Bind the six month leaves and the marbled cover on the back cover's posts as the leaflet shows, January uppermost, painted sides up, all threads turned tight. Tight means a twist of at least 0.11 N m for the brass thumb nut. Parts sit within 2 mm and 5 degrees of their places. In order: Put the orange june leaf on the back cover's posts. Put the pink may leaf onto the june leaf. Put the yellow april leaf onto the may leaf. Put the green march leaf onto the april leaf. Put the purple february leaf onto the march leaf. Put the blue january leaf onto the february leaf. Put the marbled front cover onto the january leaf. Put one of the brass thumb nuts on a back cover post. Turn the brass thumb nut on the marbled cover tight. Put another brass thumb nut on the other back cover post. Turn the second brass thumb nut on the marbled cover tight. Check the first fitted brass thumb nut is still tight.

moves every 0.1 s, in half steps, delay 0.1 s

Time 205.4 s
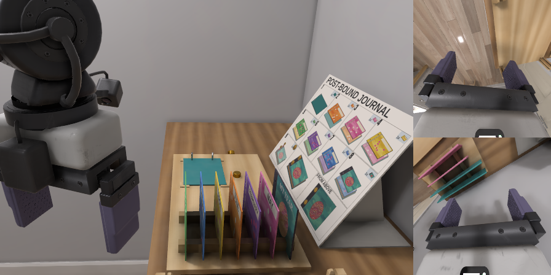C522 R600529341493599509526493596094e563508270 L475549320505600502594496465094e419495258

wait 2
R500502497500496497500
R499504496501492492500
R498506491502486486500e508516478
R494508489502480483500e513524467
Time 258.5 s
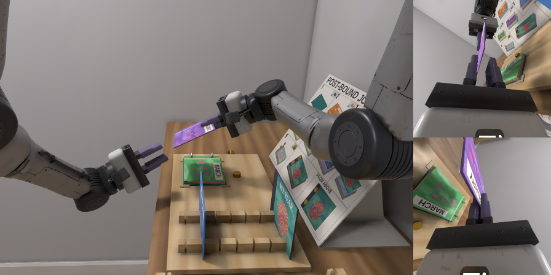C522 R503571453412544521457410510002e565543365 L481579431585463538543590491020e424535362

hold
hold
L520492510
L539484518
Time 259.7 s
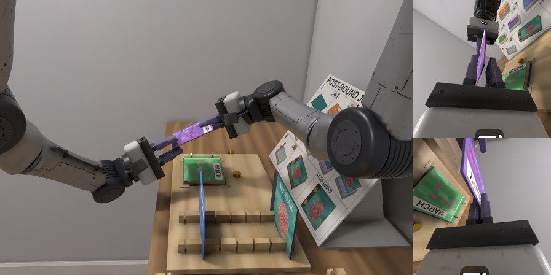C522 R503571452413544521457410510002e565543364 L489575435585463538543590491010e426536364

hold
hold
hold
R500500500500500500516
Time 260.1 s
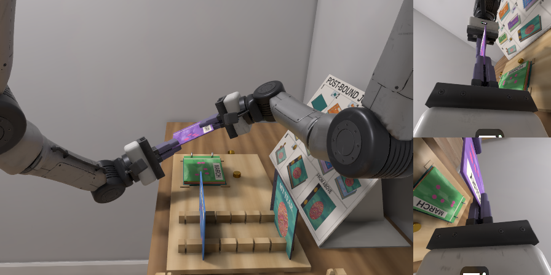C522 R503571452413544521457410509002e565543364 L489575435585463538543590491002e426536364

hold
hold
hold
hold
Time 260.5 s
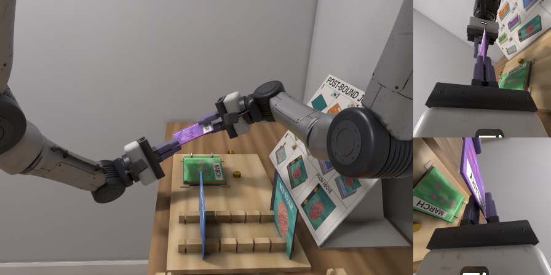C522 R503571452413544521457410509018e565543364 L489575435585463538543590491002e426536364

hold
R510496500
R528488496
R539484498502498493500 L505508503499500506500
R537488502507498479500 L512524506498502514500
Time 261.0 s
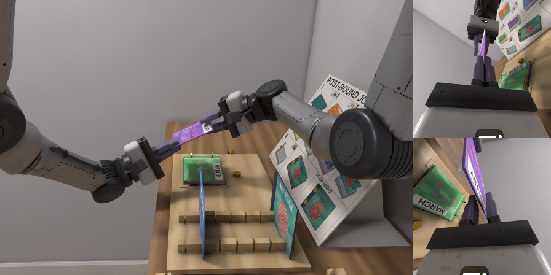C522 R506569452413545521456411509018e568543363 L489576435585464538543590491002e426536364

R530494509513498467500 L516536510497504525500
R523498513513498465500 L517544512496506534500
R515502513513498465500 L516544510496506537500
R511506517513498465500 L517542512496506537500
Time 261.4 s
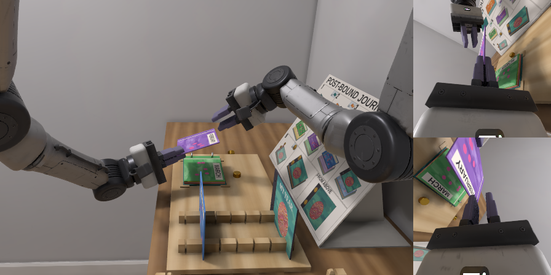C522 R513568454427564524434424500018e572543365 L493585437592484535521597487002e426534368

R507508522513498465500 L519542511496504534500
R504510528513498467500 L517540512498504530500
R500510523509500475500 L512530509499504521500
L505514503
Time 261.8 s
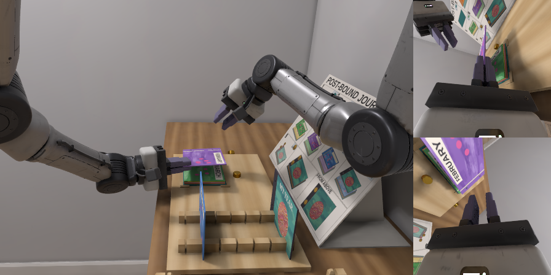C522 R514570459441576529420440494018e572542370 L496592440594504533501599485002e426533372

R498500501500500497500 L502504499498500504500
hold
hold
hold
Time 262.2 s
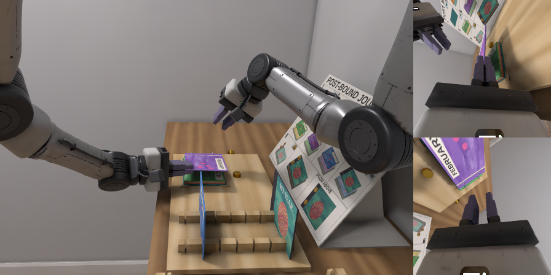C522 R514570459444577530418443494018e572542371 L497593440594507533498599484002e426533373

R497498480500500497500 L498498517
R493496455501500492500 L496498534499498498500
R487494429502500483500 L495498539
R487494411503500478500 L498504530
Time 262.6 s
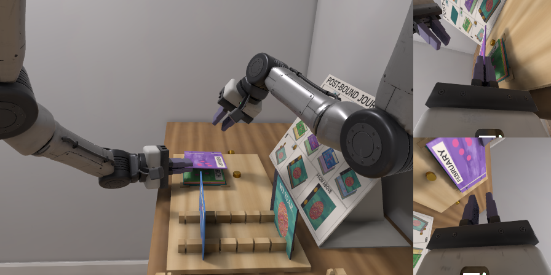C522 R513570453447579530416446494018e571543364 L496593444594506533499599484002e428533377

R485498400502500473500 L498506517
R485500400502500470500 L501508504
R484502401504500469500e480494422 L498510501
R485506400504500469500e480492422 L498512501
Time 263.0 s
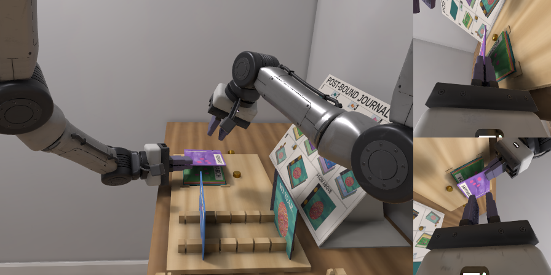C522 R510569432465588532407465492018e569543347 L496594447594507533499599483002e431533379

R486508401503500468500e486490427 L501514502498500501500
R486510401503500468500e490488432 L503514500498500501520
R485514403503500472500e492484435 L500508500501500502500
R486518407503500475500e495484438 L498504501504500502500
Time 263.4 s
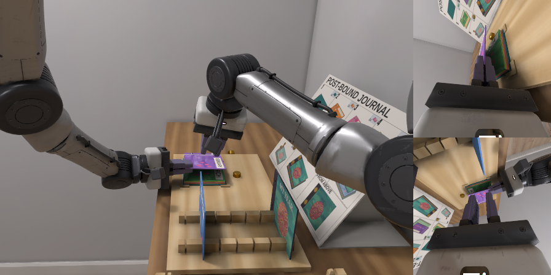C522 R507571411485593535401488492018e566540332 L496597448594507533499599483002e434533381

R488516423501500482500 L500500500507500502500
R491510443501500489500 L500498500510500503500
R495506471501500494500 L500500500508500501500
L500500500506500501500
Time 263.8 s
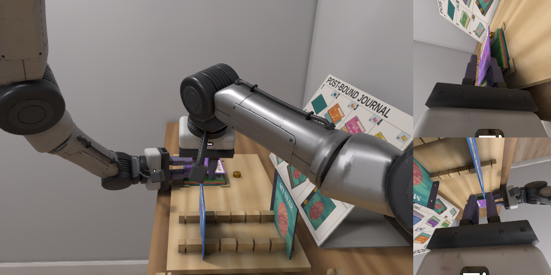C522 R504574396497593536400499492018e566538324 L496597447594507533497599489022e435533380

R501500502
hold
hold
hold
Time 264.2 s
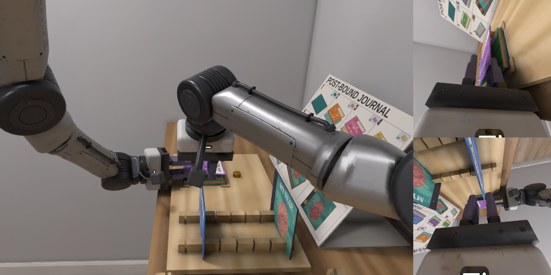C522 R504574396497593536400500492018e566538324 L496597447594506533497599490022e435533380

hold
R500536500 L495500484
R500568500 L491500469
R499564498 L488500459
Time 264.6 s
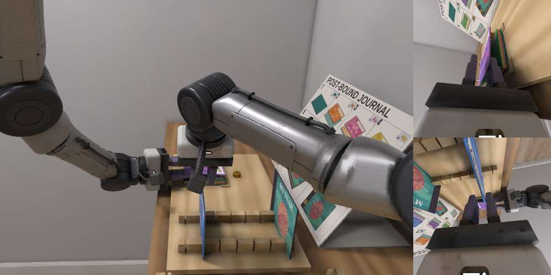C522 R504581396497593536400500492018e567538325 L495597444594506533497599490022e432534377

R499540498500500500482 L488498459
R500520500 L488498461
R500508500 L489500463
R500502500 L493500478
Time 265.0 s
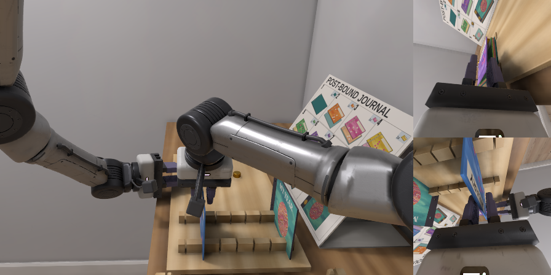C522 R504587396497593536400500492016e567538325 L493597436594506534497599490022e426534370

hold
hold
L500500500
hold
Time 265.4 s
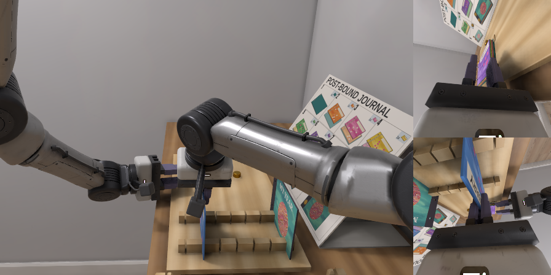C522 R504587396497593536400500492002e567539325 L492597435594506533497599490022e425534369

hold
hold
R500478500 L496488498499498493500
R500452503e497498500 L490476497500498484500
R499426511e490500503 L485466494500498474500
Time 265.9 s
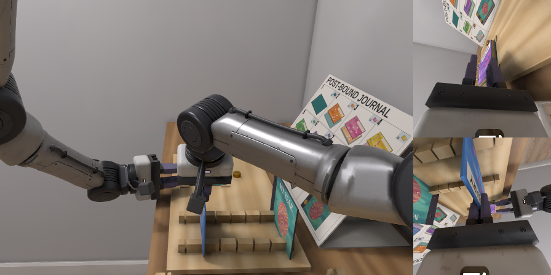C522 R504580396497593536400500492002e567538325 L491593434594499534504599490022e425534368

R497412522500500503500e479500509 L483462495500498467500
R503412536497502512500e483502514 L478460494498496466500
R510424545496502524500e493504521 L477460493498496466500
R512444551495502532500e501508524 L473462491500496467500
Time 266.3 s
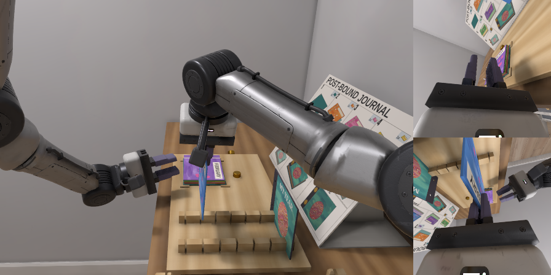C522 R505564403489593534401491493002e564539328 L487586433591479537526596490022e425534366

R512460551494502535500 L473464491501498469500
R512474551493504536500 L474470493500498477500
R511482553493504536500 L482478494502498486500
R508492552493502536500 L489488496
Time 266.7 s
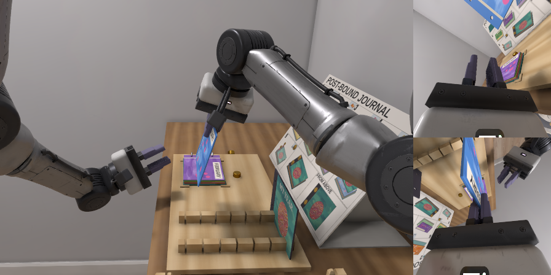C522 R507558414465589530407465496002e565540333 L482579432585464538542590491022e424535363

R506496553496502537500 L496496498500500497500
R505502555496504537500
R503508556493504536500
R502514557493502536500
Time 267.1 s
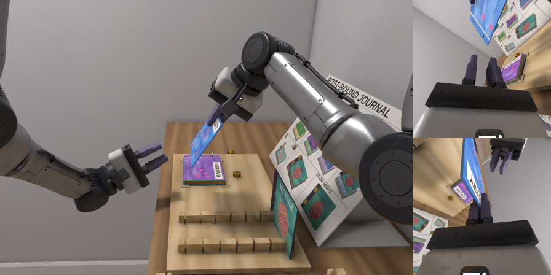C522 R508558425443578527419441500002e567542340 L481579431585463538543590491022e424535363

R498518560494502538500
R494524561493502536500
R489528564493504536500
R483534569494504535500
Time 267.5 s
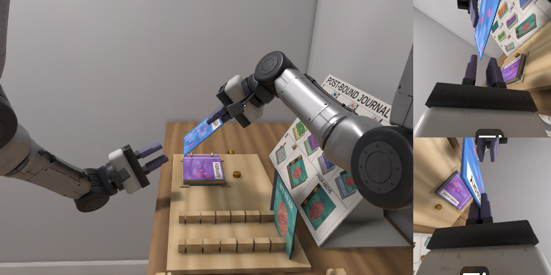C522 R507563438424561524438421505002e568543350 L481579431585463538543590491022e424535363

R480538569494504535500
R481534560495502527500
R483528546496502518500
R489516524
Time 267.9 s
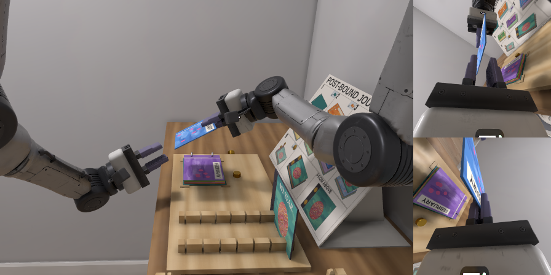C522 R503570451414545524456411509002e565543362 L481579431585463538543590491022e424535363

R495506507500500503500
hold
hold
L520492510
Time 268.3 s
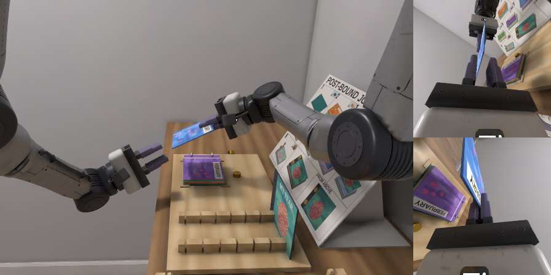C522 R503571452413544524457410509002e565543363 L481579431585463538543590491022e424535363

L539484518
L542482518
L527486512500500500478
L512494506
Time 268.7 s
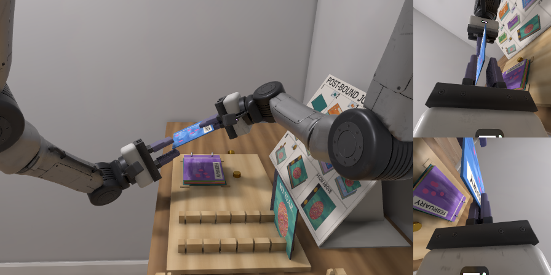C522 R503571452414544524457410509002e565543363 L488576435585463538543590491022e426535364

L507498502
hold
hold
hold
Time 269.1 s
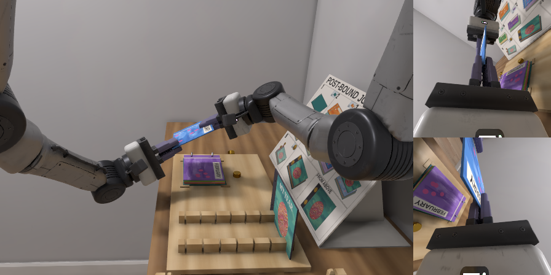C522 R503571452413544524457410509002e565543363 L489576435585463538543590491002e426535364

hold
hold
hold
R500500500500500500516
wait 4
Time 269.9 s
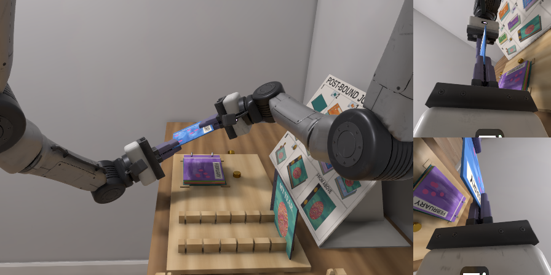C522 R503571452413544524457410509008e565543363 L489576435585463538543590491002e426535364

hold
hold
hold
R510494500
R528486496
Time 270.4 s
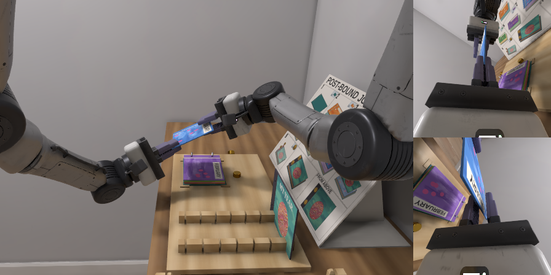C522 R503570452413544524457410509018e565543363 L489576435585463538543590491002e426535364

R540484496502500493500 L505508503499500506500
R538490500507498479500 L513524507497502515500
R531496507511496469500 L516536510497504525500
R520498512511496466500 L517542512497506532500
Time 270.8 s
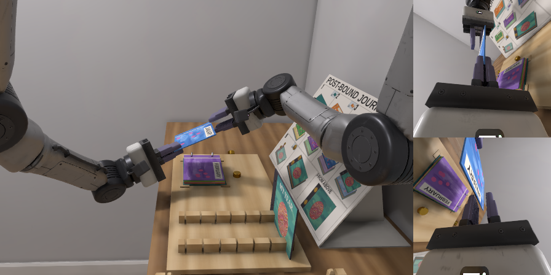C522 R511568452420554525445417505018e571543362 L491580436588472537534593489002e427535366

R514502515510496464500e504498518 L517542512496506537500
R509504518512496463500 L519542511496506537500
R507508522511496466500 L519542511496504534500
R505512529510496467500 L516540510498504530500
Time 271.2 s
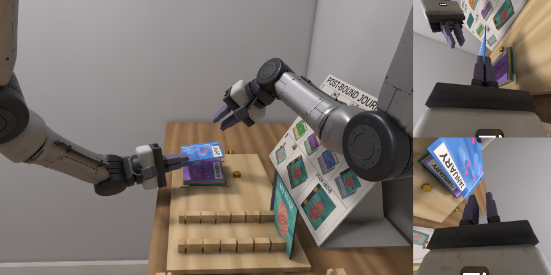C522 R513569456435571528425434496018e572543367 L495589439594497534509599485002e426533371

R501510524507498474500 L512530509497504522500
L504514505
hold
R502500499
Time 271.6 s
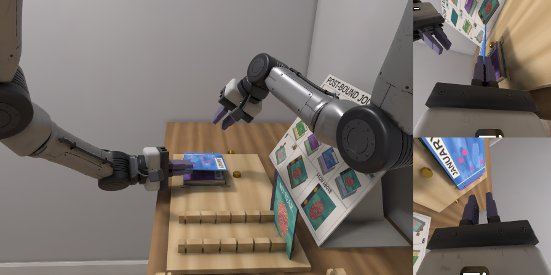C522 R514570459444577530418443494018e571542370 L497593440594507532498599484002e426533373

hold
R505498491500500497500 L499498511
R514496469501500494500 L498498527
R525494445501500489500 L498498537498500501500
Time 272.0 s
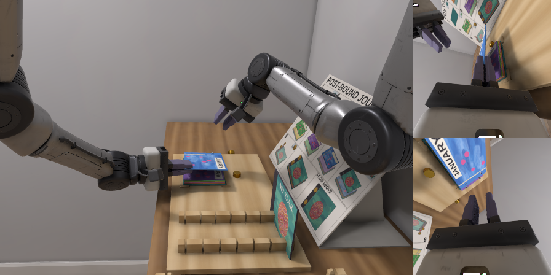C522 R516570455446579530417445494018e572543368 L496593443594507532499599484002e427532375

R538494425500500480500 L500502536
R544494410499498476500 L499506524
R547496405501498472500 L500506510
R547500405501500469500 L501508502
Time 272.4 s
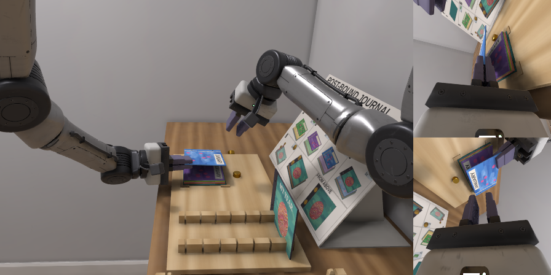C522 R524568439459586530409459493018e579544353 L496594448594507532498599483002e430532380

R547504405500500467500 L499512498
R548506406500500467500 L498512501
R550508405500500467500 L500512500
R548510406499498470500 L502508499502500499519
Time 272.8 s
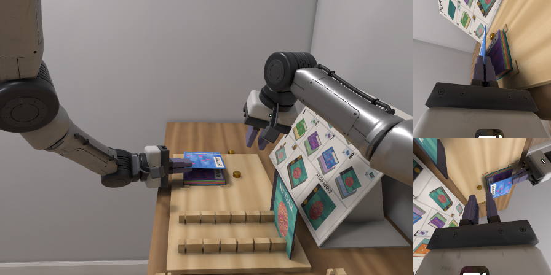C522 R534569418481593531402482493018e587541336 L496596448594507532498599483002e433532381

R547514407499498473500 L500504500504500499500
R541516417500500477500 L500502500506500501500
R532512434500500484500 L500500500507500502500
R521508458500500490500 L500500500507500502500
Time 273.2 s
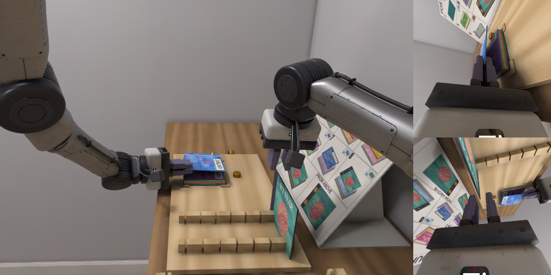C522 R543572401496595531400498492018e594536322 L496597447594506533498599487013e434533381

R509504483 L501498502507500502500
hold
L498500501
hold
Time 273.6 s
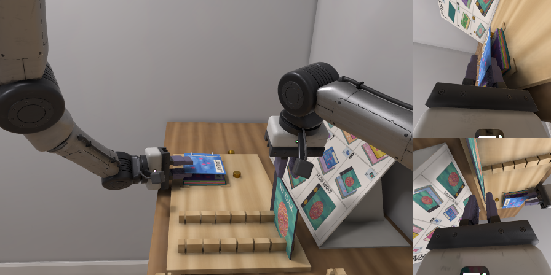C522 R544572399498595531400500492018e595535320 L496597447594506533497599490021e434533381

hold
hold
R500536500 L495498484
R500568500 L490498467
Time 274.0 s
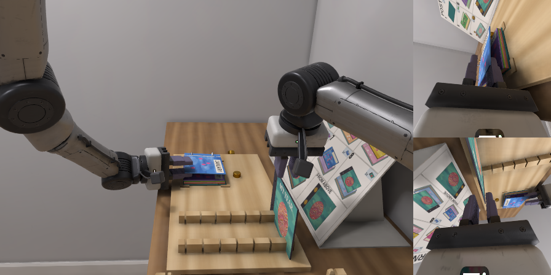C522 R544575399498595531400500492018e595535320 L496596447594506533497599490021e433533380

R500564497 L485500458
R499540498500500500482 L488498459e475506459
R500520500 L489498463e476506460
R500508500 L489500463e477502467
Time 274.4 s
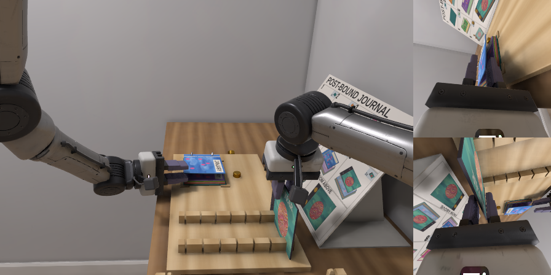C522 R544585399498595530400500492018e595535320 L493596437594506533497599490021e427534371

R500502500 L492500476
hold
hold
hold
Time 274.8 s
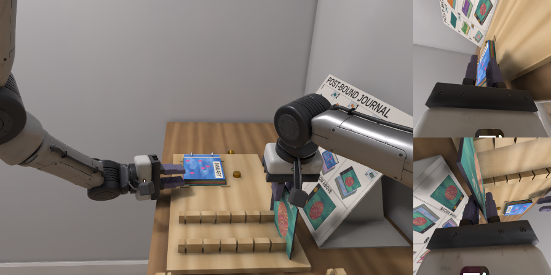C522 R544586399498595530400500492008e595535320 L492596435594506533497599490021e425534369

hold
hold
R500478500 L496488498501498492500
R498454501 L490476497500498484500
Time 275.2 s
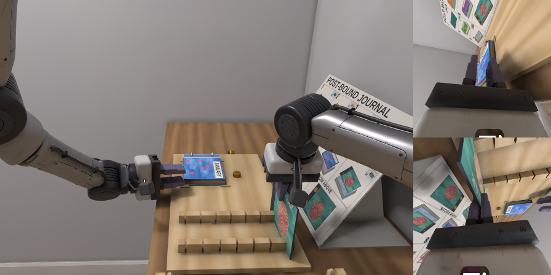C522 R544584399498595530400500492002e595535320 L492595435594504533499600490021e425534368

R498428507 L485468494499498476500
R497410515500500503500 L481460495501496469500
R497406528499500508500 L478460492500496464500
R496410537497502515500 L475462491500496464500
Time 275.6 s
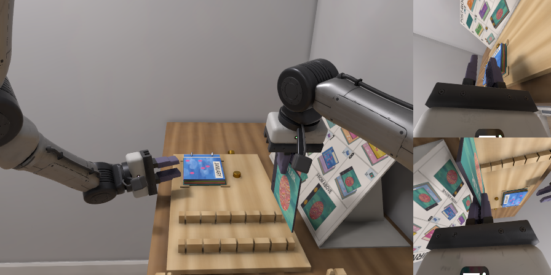C522 R544566402495595530400497492002e593536322 L488587433592484536520597490021e425534366

R495426545494502525500 L471464489500496467500
R494446548495502532500 L470466491499496470500
R493466549494502535500 L474472490500498477500
R488478550493502536500 L480480490500498484500
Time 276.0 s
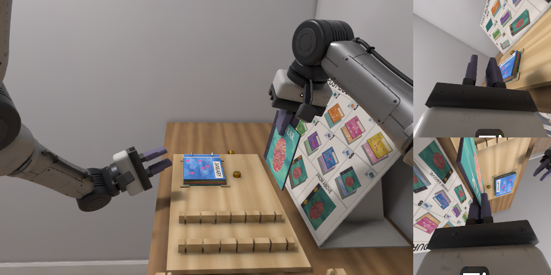C522 R542554411475593526403476494002e589540331 L482581431586466538540591491021e424535363

R484488551493502536500 L486490495
R478496550494504535500 L496496498
R473504549494504535500
R468510550494502535500
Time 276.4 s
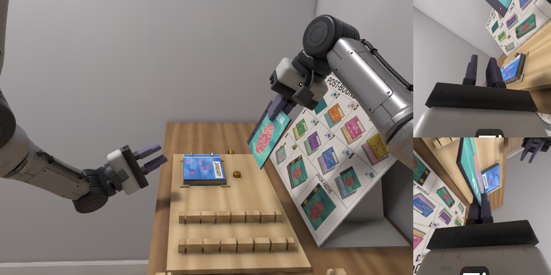C522 R538553422452585522413451498002e584542339 L481579430585463538543590491021e424535362

R464516551494502535500
R458522553494504535500
R448528553493504536500
R442532556493502536500
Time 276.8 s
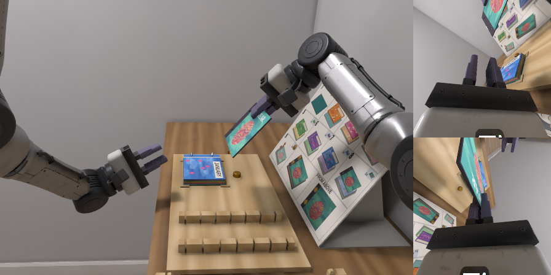C522 R529558434431570519429430503002e577543347 L481579430585463538543590491021e424535362

R435538556494502535500
R428540557495502532500
R424540555495504529500
R425538551496504524500
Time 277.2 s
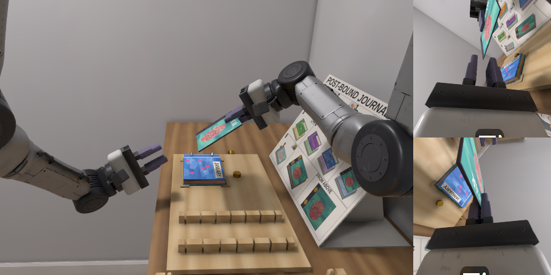C522 R514566446417552518448415507002e568543357 L481579430585463538543590491021e424535362

R437532539498502517500
R452522530499500511500
R474512515499500506500
hold
